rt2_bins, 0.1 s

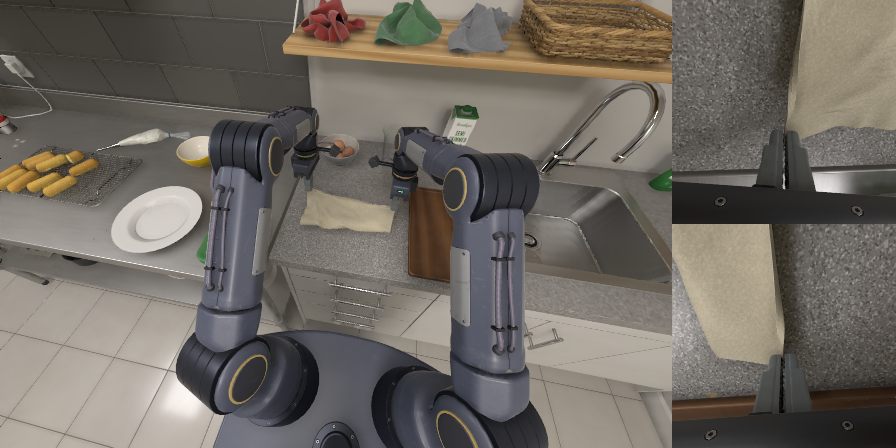R 576 -68 44, -9 0 -100, 99 -5 -9, 2. L 597 217 54, -9 0 -100, -99 5 9, 2. Base. Head 11 54. Camera 47 15 635, 58 12 -81, 20 -98 0

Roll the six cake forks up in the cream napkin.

0 129 128 125 128 128 128 246 129 128 124 128 128 128 246 128 128 128 128 128
